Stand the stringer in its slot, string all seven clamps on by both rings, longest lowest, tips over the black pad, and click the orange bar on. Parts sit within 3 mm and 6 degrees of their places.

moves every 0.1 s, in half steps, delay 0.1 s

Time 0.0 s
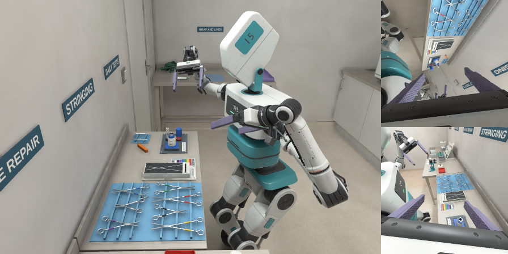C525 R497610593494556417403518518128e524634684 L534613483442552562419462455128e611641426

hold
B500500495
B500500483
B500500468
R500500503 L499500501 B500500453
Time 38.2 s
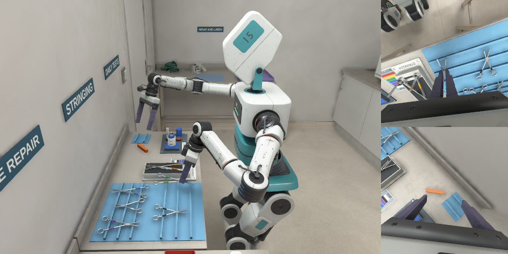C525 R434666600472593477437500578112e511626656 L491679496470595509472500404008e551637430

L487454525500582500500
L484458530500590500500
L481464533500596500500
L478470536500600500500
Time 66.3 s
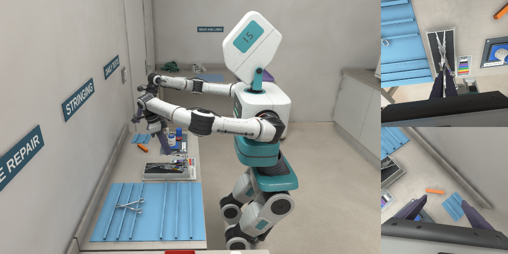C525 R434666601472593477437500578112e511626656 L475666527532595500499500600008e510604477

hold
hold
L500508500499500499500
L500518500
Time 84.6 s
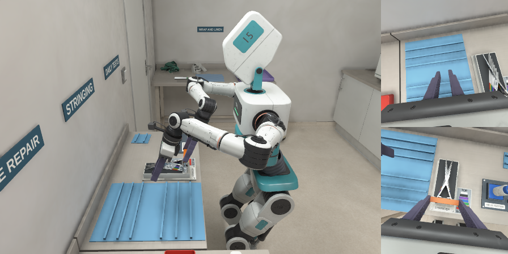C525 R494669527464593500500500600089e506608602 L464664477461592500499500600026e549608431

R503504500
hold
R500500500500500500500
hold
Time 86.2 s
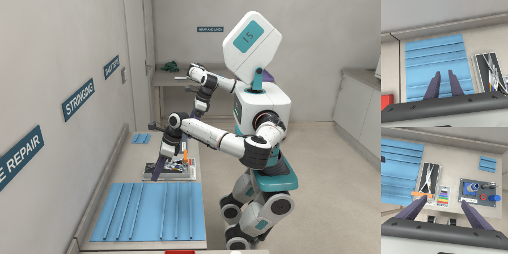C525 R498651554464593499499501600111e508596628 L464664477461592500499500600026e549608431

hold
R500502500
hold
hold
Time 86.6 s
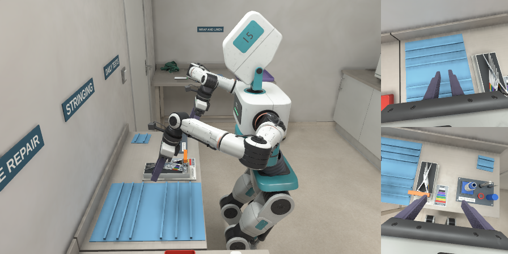C525 R498651555464593500499500600111e508596629 L464664477461592500499500600026e549608431

hold
hold
hold
hold
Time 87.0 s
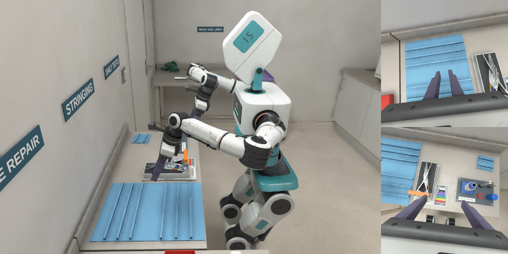C525 R498651555464593500499500600111e508596629 L464664477461592500499500600026e549608431

hold
hold
hold
hold
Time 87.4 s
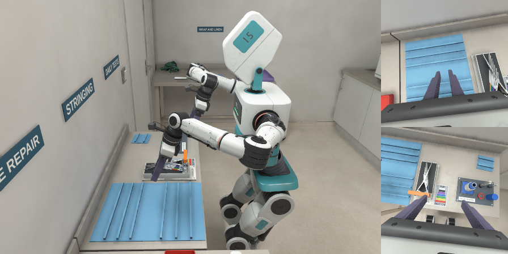C525 R498651555464593500499500600111e508596629 L464664477461592500499500600026e549608431

done
